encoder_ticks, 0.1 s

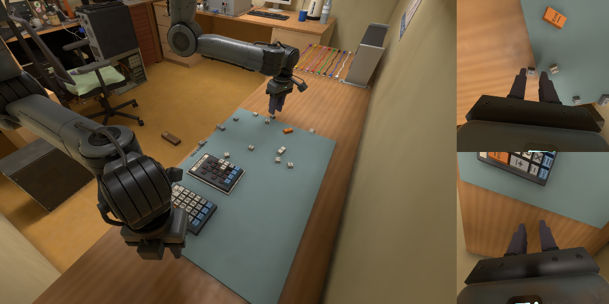R joints -14 2 -1 108 19 -95 43, 348 -270 100, 0 0 -100, 87 49 0, 28. L joints -7 -7 19 96 52 -86 84, 317 383 50, 0 -1 -100, -42 -91 1, 28. Torso joints 626. Base. Camera 526 -348 537, -35 61 -71, 85 52 2
1890,2066,2035,3279,2265,972,2535,28,1967,1972,2269,3142,2635,1071,3000,28,626,0,0,2048

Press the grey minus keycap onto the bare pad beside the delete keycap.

1891,2066,2035,3278,2265,972,2535,28,1968,1971,2271,3138,2634,1081,3000,28,626,0,0,2048
